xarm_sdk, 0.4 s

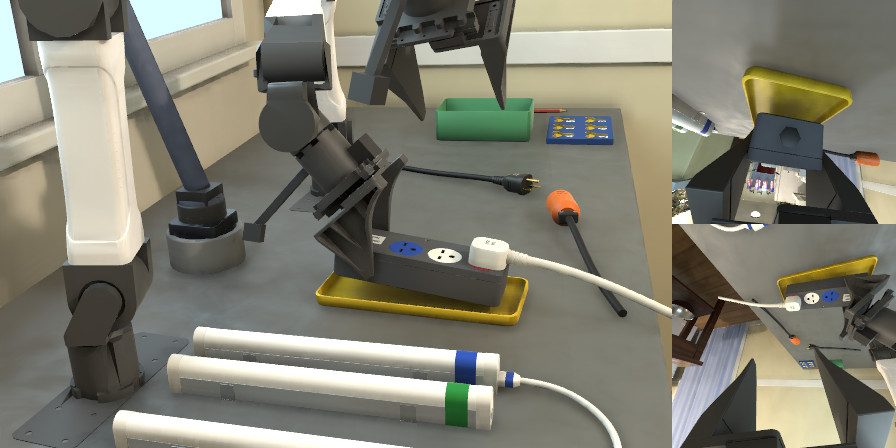R 371 -138 249, 21 56 -80, -98 10 -18, 75. L 247 -44 44, 66 2 -75, -3 100 0, 62. Camera 529 -832 404, -36 87 -35, 93 36 -6
right.set_servo_cartesian([371.2, -137.6, 249.3, -167.3, 35.0, -88.7])
right.set_gripper_position(850)
left.set_servo_cartesian([247.5, -43.5, 44.3, -179.8, 41.4, -178.1])
left.set_gripper_position(701)

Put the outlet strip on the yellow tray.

right.set_servo_cartesian([371.3, -137.6, 249.3, -167.4, 35.0, -88.7])
left.set_servo_cartesian([253.2, -43.5, 29.1, -179.7, 44.6, -178.1])
left.set_gripper_position(578)
